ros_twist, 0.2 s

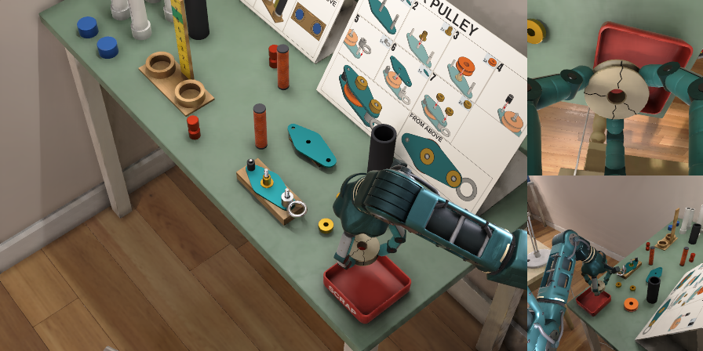R 364 87 84, 0 0 -100, -92 39 0, 47, tips 0 -31 152, 29 17 152, -28 16 152. Base. Camera -105 724 1316, 45 -41 -80, -70 -71 -3

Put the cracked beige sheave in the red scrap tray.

twist: {linear: {x: -0.123, y: 0.009, z: -0.048}, angular: {x: 0.00, y: 0.01, z: 0.12}}
gripper: {position: 0.033}
thumb: {thumb_x: 0.000, thumb_y: 0.000, thumb_z: 0.000}
index: {index_x: 0.000, index_y: 0.000, index_z: 0.000}
middle: {middle_x: 0.000, middle_y: 0.000, middle_z: 0.000}
cmd_vel: {linear: {x: 0.000, y: 0.000}, angular: {z: 0.00}}
